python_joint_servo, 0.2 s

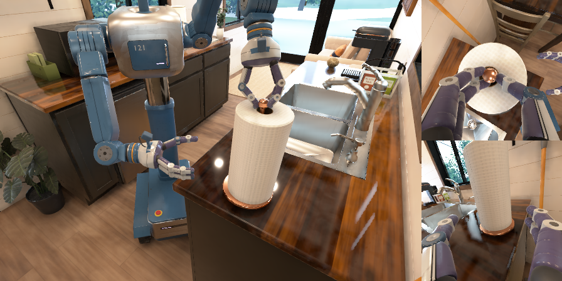R joints 102 -12 66 111 -77 -50, 670 99 154, 23 97 -2, 97 -23 -12, 121, tips 0 -69 146, 12 68 147, -12 69 147. L joints 149 9 80 -3 -39 62, 711 278 324, 49 -3 -87, -35 -92 -16, 12, tips 0 15 144, 12 -18 147, -12 -10 145. Torso joints 823. Camera 1183 53 571, -80 16 -58, 20 98 0
right.servo_j([1.788, -0.202, 1.151, 1.933, -1.341, -0.870])
right.gripper.move(0.121)
right.move_thumb(0.000, -0.069, 0.146)
right.move_index(0.012, 0.068, 0.147)
right.move_middle(-0.012, 0.069, 0.147)
left.servo_j([2.595, 0.150, 1.393, -0.060, -0.673, 1.086])
left.gripper.move(0.012)
left.move_thumb(0.000, 0.015, 0.144)
left.move_index(0.012, -0.018, 0.147)
left.move_middle(-0.012, -0.010, 0.145)
torso.move(0.823)

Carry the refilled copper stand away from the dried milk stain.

right.servo_j([1.790, -0.202, 1.156, 1.934, -1.344, -0.873])
right.move_index(0.012, 0.069, 0.147)
right.move_middle(-0.012, 0.068, 0.147)
left.servo_j([2.580, 0.226, 1.341, -0.112, -0.706, 1.055])
left.gripper.move(0.000)
left.move_thumb(0.000, -0.001, 0.137)
left.move_index(0.012, 0.001, 0.139)
left.move_middle(-0.012, -0.003, 0.142)
